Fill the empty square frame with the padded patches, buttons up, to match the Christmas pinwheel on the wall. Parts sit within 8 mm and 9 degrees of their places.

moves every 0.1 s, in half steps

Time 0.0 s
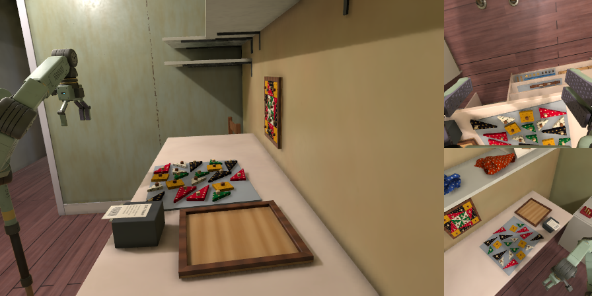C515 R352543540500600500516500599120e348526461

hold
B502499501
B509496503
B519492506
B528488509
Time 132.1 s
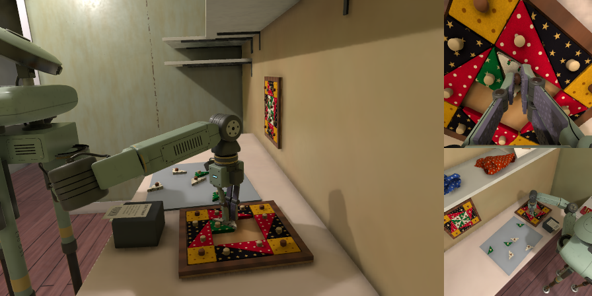C515 R499596439500600500575500566008e422553395

R490506503
R492502502
hold
hold
hold
R500500500500500500515
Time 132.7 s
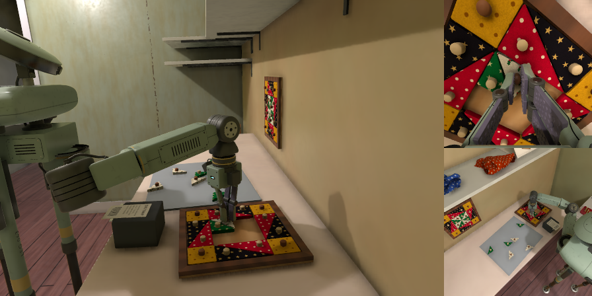C515 R497597440500600500575500566008e421553394

hold
hold
hold
hold
hold
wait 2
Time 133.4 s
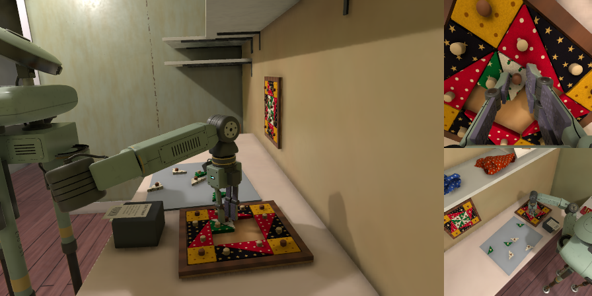C515 R497597440500600500575500566023e421553394

R500480500
R499462502
R493458517
R485468534500500500509
R475478556
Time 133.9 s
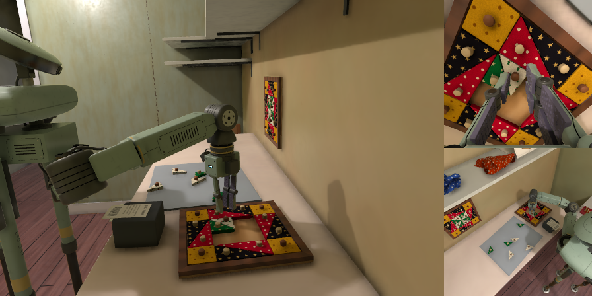C515 R496589443500600500575500566024e421549396

R466486575
R460494589
R457498599
R454500604
R452500604501498502500
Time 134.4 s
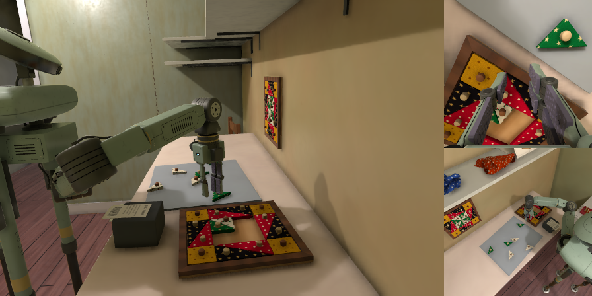C515 R486587464501600500575500566032e426545401

R454500602e530474537
R454500604e534476542
R454500602e551504543
R454500602e554508548
R454500604e553500557
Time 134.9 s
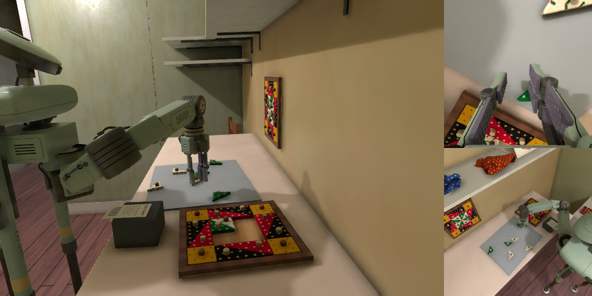C515 R472587494500600499574500567032e437541413

R454500604e558508566
R454500602502498499500e555506571
R455500606
R454498604e545496585
R455500599e548512588
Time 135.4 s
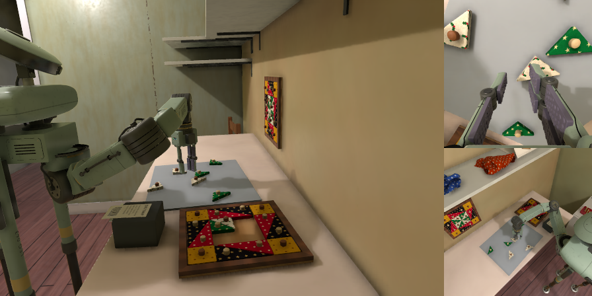C515 R461587519501600499574500568032e451540433

R454504604
R454504602
R456504597e530514598
R463508584e527526590
R472516567
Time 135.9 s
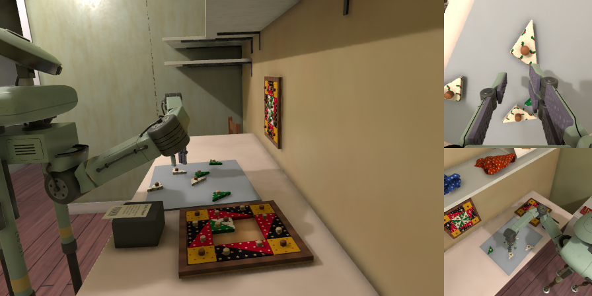C515 R448589547500600499574500567032e459543459

R479516546502498499500
R489510524
R498504507
hold
hold
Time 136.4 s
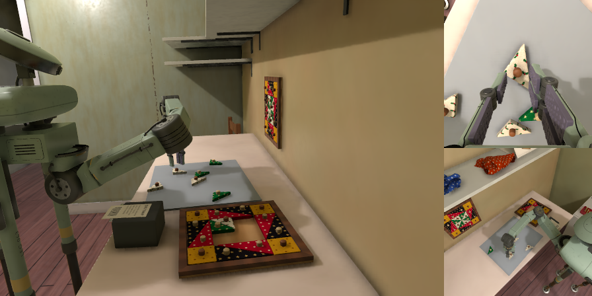C515 R446591554500600500573500568032e460543466

R498516499500502500500
R498530499500504500483
R498532499
R499522498
R500510500
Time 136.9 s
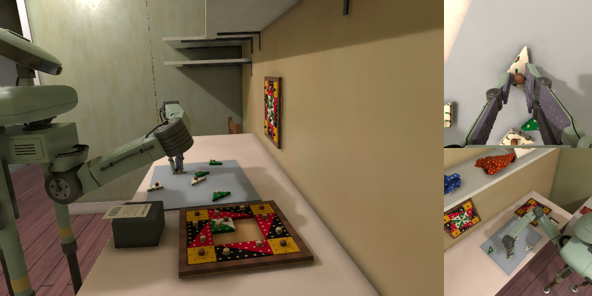C515 R445597553500600500574500567016e461545465

hold
hold
R500500500500500500492
hold
hold
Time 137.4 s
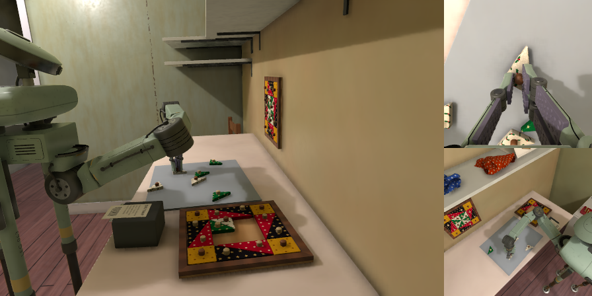C515 R445597554500600500574500567009e461546465

hold
hold
hold
R500474500
R501450498501500502496
R505446484500508500500
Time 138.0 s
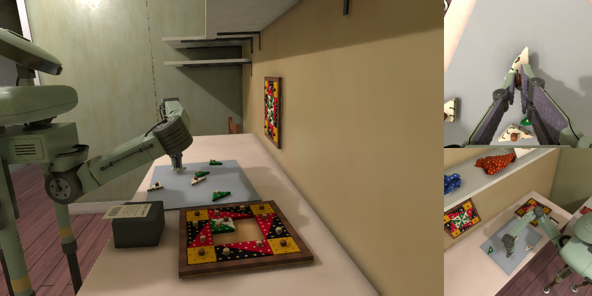C515 R445592553500600500574500567007e460544465

R512458465500520500500
R522470441500528500505
R528480420500532500500
R534492406498532501500
R537498395498532501497
